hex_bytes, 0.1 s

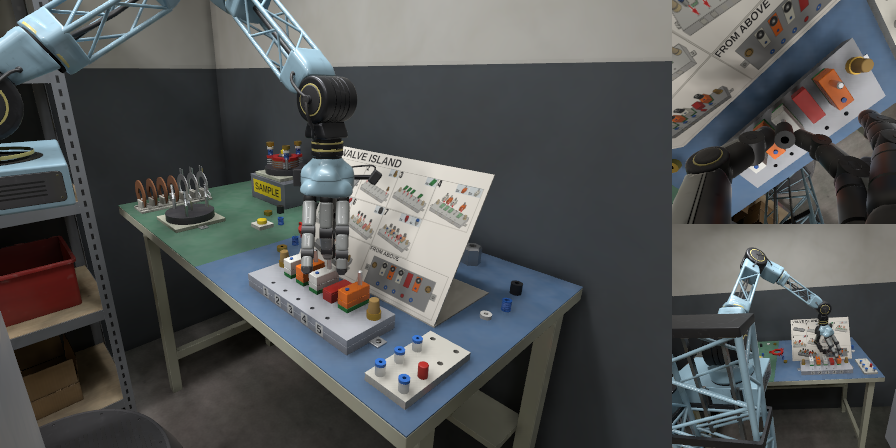R -16 323 753, 0 100 -5, -4 -5 -100, 19, tips 0 -22 176, 30 95 176, 0 20 178, -30 107 171. Base. Camera 443, 0 35 94, 100 0 0

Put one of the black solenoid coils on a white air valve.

80380681D800800800F9D800800800800800800800800800800800800800800800
